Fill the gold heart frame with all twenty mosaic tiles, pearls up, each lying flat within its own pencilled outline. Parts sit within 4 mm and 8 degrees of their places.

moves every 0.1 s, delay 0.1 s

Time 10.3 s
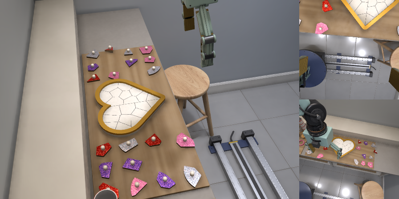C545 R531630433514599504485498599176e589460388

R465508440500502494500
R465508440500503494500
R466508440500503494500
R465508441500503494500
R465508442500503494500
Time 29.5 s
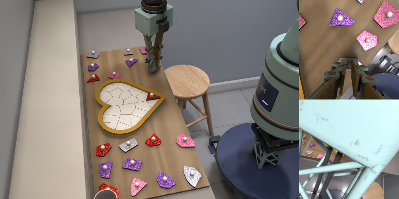C545 R502686492500600500574500567012e540489486

R494479496500487500500
R488485492500476500500
R482493487500465499500
R479497485500458499500
R477500484500455500500
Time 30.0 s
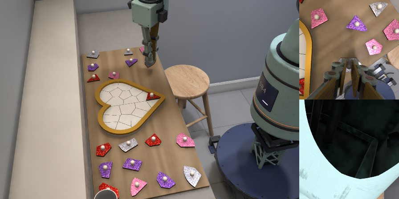C545 R497676489500600500550500587012e547484483

R477500484499454501500
R477501484499454501500
R478501484499454501500
R478500484499455501500
R478500485499456501500
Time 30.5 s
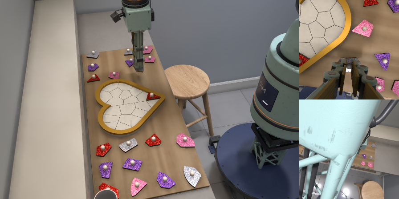C545 R485676481501600501470500595012e541488477

R478500484499456501500
R478500484500455501500
R478500484500455501500
R477500484500455501500
R478501485499455501500
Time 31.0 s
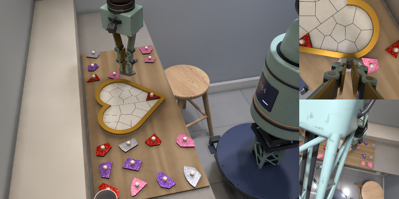C545 R474676473500600501410500544012e537492472

R478501484499455501500
R478503484499456501500
R480504486500460501500
R484506490500468501500
R490506493499480501500
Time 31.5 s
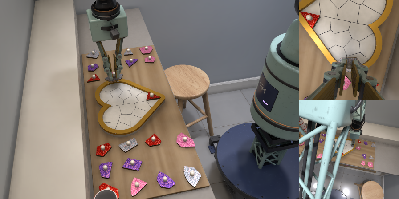C545 R463677465500600501405501467012e531496467

R496505496499490501500
R499503499
R500502500
hold
hold
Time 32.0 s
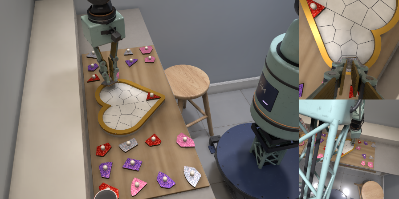C545 R460679463500600500414500450012e529498467

hold
R500506500500501500500
R500511500
R499514500
R499512500
R499509500
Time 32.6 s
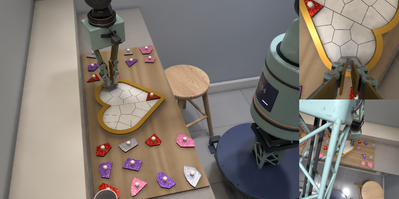C545 R460683463500600500413500450012e526501467

R499506501
R500503501
R500502501
hold
hold
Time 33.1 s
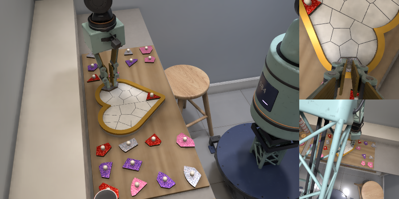C545 R460686463500600500413500450012e525503467

R500500500500500500512
hold
hold
hold
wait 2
R500497500
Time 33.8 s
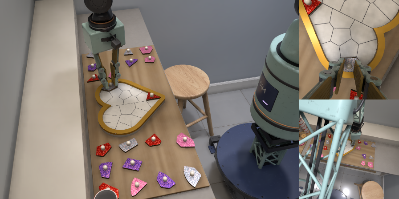C545 R460686464500600500413500450024e525503467

R500492500
R501487499
R501484498
R506485492
R513488482500501500500
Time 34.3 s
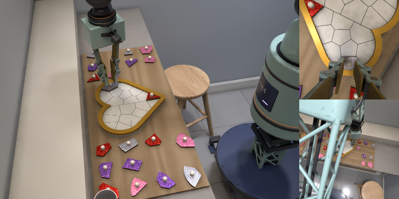C545 R460681463499600500413499451024e527500467

R522494469
R530497458500502499500
R536499450500502499500
R539500447500503499500
R540500446
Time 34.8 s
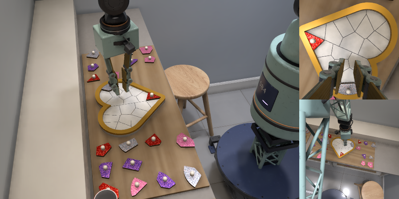C545 R474678444499600501412499453024e535494456

R540499445499502499500
R540500445499502499500
R540501445498502499500
R540500445498502498500
R540500445498503498500
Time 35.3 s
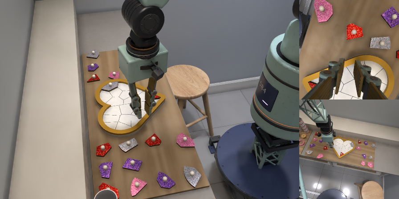C545 R494678415498600502410499457024e546490437

R540500444
R540501445498502498500
R540500445498502498500
R540500445498503498500
R538502448
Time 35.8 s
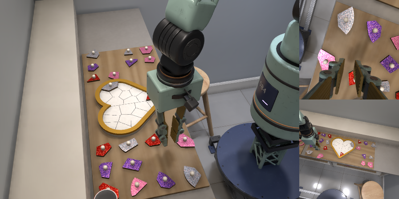C545 R514678387498600502408499461024e558488418

R534505453498502498500
R527510463
R518514474
R509517486
R503518495
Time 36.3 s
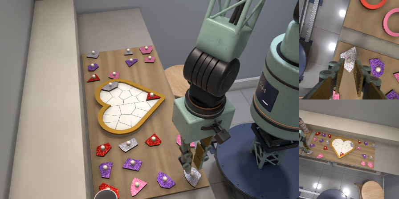C545 R527682368499600502407500463024e566491402

R501516499
R499513500
R499507500
hold
hold
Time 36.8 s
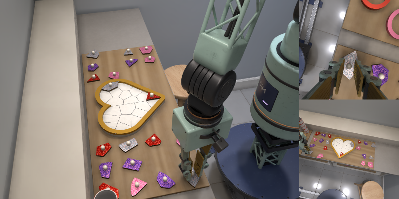C545 R528689367500600501407500463024e562496399

hold
R500500500500501500476
hold
hold
hold
hold
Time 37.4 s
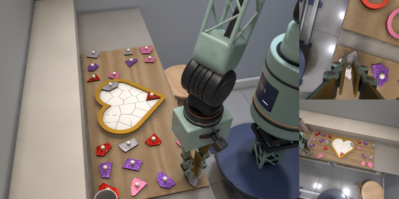C545 R528689367500600500407500464012e561495399

hold
R500496500
R500488500
R500479501
R499474502
R494476507
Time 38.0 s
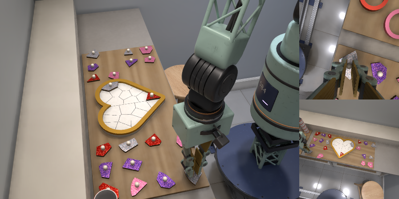C545 R528684367500600500407500464012e564492401

R486482515
R476490527
R467496537
R460499545500501500500
R458500548
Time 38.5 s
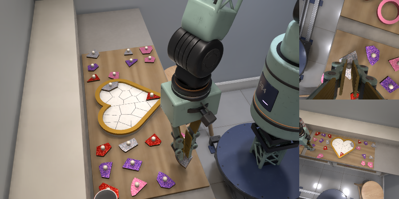C545 R519676377501600499407500464012e563488412

R457500549501502501500
R457501549
R457501549503502502500
R457501549
R457500549502501502500
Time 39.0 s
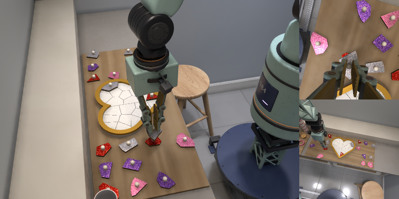C545 R497676402502600498406501466012e549489429

R457500549502501502500
R457500549
R457500549502501501500
R456501549502501501500
R456502548502502501500
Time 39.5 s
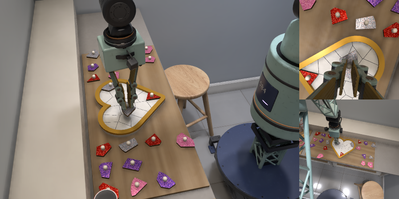C545 R476676428502600498405501468012e538493446

R461503544
R466505538
R475505528
R485506516
R494505507
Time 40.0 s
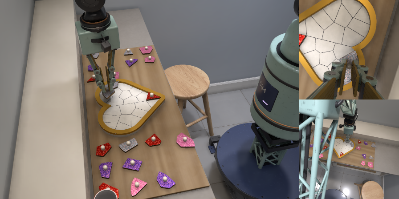C545 R458678449502600499405502469012e528500459

R498504501
hold
hold
hold
hold
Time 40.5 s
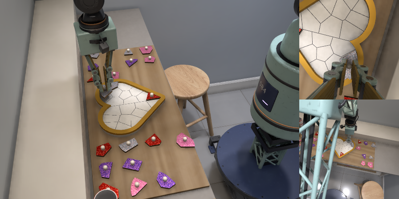C545 R456679451501600500405501469012e527501459

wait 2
R500505500500502500500
R500509500
R500512500500502501500
R500510501
R500509500
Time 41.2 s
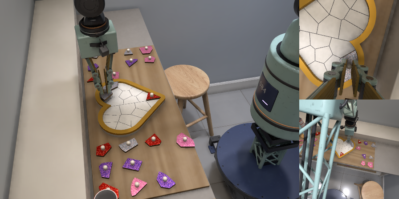C545 R456683451500600500404500472012e525502459

R500507500
R499504500
R497502501
R498502501
R499502500
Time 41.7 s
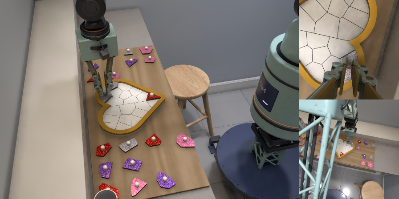C545 R456685451500600500404500472012e524504459

hold
R500501500
hold
hold
R500501500500500500512
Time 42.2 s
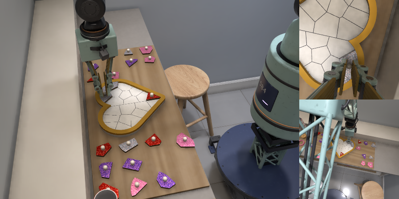C545 R455686451500600500404500472012e523505459

hold
hold
hold
hold
hold
R500497500
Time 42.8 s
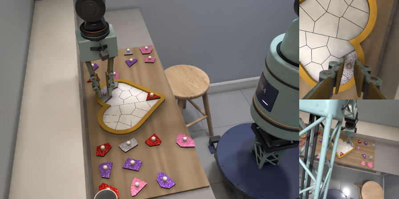C545 R455686451500600500404500472024e523505459

R500492500
R501487499
R502484499
R508486495
R517489488
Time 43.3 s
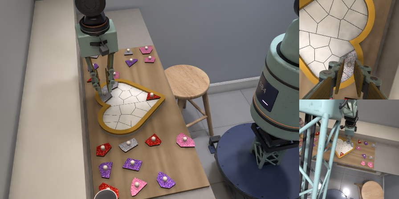C545 R456680450500600500404500472024e526502459

R529493478
R540496471
R548500465500501499500
R551500463
R553500463
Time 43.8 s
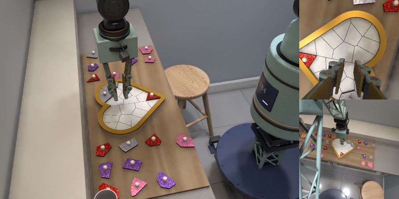C545 R474678437499600501404499473024e535494451

R553499462
R553500462
R553500462499501498500
R554500462
R553500462
